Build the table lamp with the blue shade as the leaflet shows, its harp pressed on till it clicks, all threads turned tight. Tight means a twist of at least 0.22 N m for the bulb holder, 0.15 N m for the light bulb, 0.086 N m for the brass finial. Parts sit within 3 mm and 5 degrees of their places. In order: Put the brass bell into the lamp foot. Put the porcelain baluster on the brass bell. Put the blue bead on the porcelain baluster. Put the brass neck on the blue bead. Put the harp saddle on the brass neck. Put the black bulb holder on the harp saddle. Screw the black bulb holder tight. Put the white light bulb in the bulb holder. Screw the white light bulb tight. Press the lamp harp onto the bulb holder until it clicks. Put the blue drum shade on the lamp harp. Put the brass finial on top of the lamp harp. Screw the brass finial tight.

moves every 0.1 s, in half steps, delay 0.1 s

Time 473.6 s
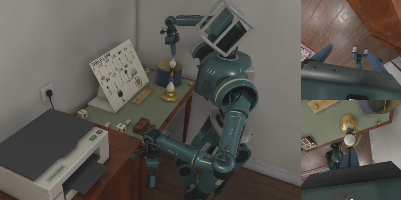C532 R545703721517598489555500584004e607643708 L506750496500600500487500599110e571696458

R500504500
R502500499
R502496499
hold
hold
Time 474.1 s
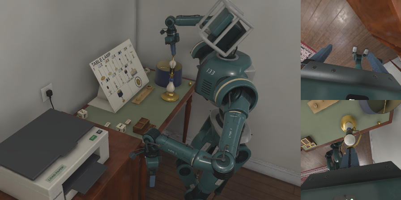C532 R544703721517598489555500584004e607643708 L506750496500600500487500599110e571696458

R502494499499500498518
hold
hold
hold
R498502501
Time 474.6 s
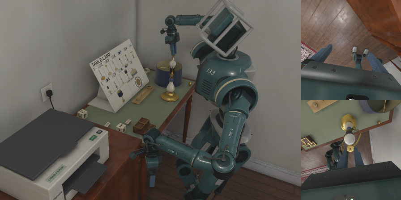C532 R545702721517598488555500584022e607643708 L506750496500600500487500599110e571696458

hold
hold
hold
R498486501
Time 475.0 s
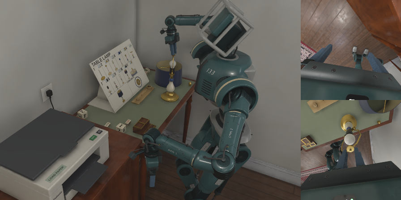C532 R545702721518598488555500584022e607643708 L506750496500600500487500599110e571696458

R494470502500502500500
R489452506501510502500
R488444511501522502500e489476496
R490452527501542502500e488466491
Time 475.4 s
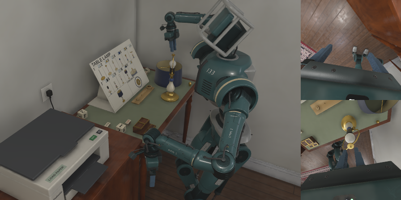C532 R543694723516598488561500579022e606640708 L506750496500600500487500599110e571696458

R492468543504562502500
R496496558505574504500
R499520563505578504500
R504536562504578502500
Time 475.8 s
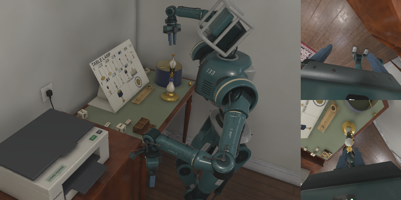C532 R542691732508598484588500547022e604637707 L506750496500600500487500599110e571696458

R504542559506578501500
R504544559506578501500e499512506
R506546558507578500500e498514507
R506548558507578500500
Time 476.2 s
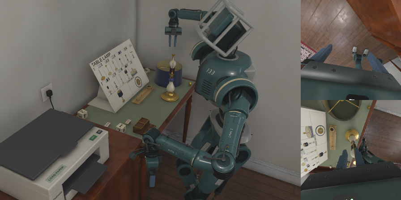C532 R543699744499599485600500491022e603638708 L506750496500600500487500599110e571696458

R506548555507578500500
R506548555506578498500
R509548556506576498500
R508550554505576496500
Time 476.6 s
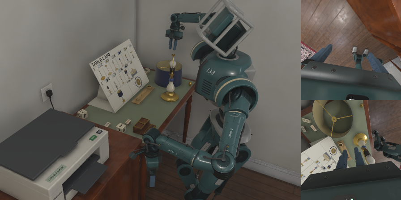C532 R544711757494599492575500434022e600641710 L506750496500600500487500599110e571696458

R508552551505578496500
R507554550505578496500
R509554548504578495500
R510554547504578495500
